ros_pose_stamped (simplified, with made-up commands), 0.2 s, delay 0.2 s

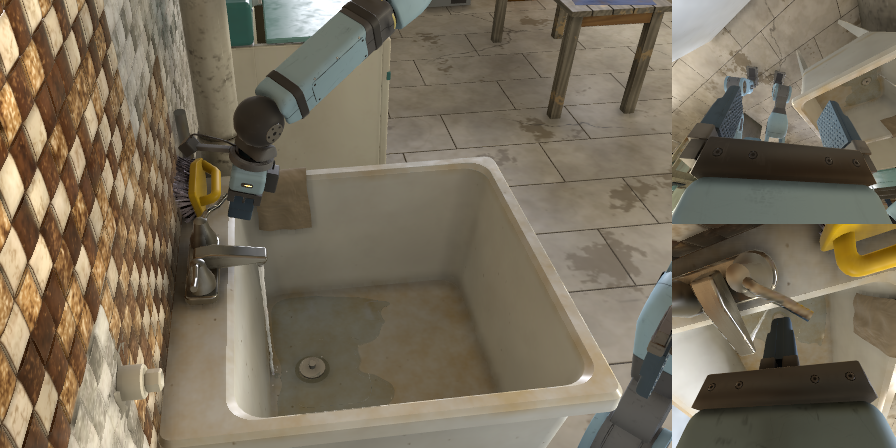R 427 -814 350, 17 -20 -97, -76 -64 0, 0. L 586 -104 587, 0 0 -100, 0 -100 0, 94. Camera 1007 -142 1014, -61 -49 -62, -62 78 -1
right_pose: {position: {x: 0.4274, y: -0.8137, z: 0.3498}, orientation: {x: 0.899, y: -0.418, z: 0.119, w: 0.056}}
right_gripper: {position: 0.0000}
left_pose: {position: {x: 0.5858, y: -0.1040, z: 0.5869}, orientation: {x: 1.000, y: 0.001, z: 0.000, w: 0.000}}
left_gripper: {position: 0.0940}

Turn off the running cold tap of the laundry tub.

right_pose: {position: {x: 0.4306, y: -0.8388, z: 0.3498}, orientation: {x: 0.899, y: -0.418, z: 0.119, w: 0.056}}
left_pose: {position: {x: 0.5859, y: -0.1041, z: 0.5868}, orientation: {x: 1.000, y: 0.001, z: 0.000, w: 0.000}}
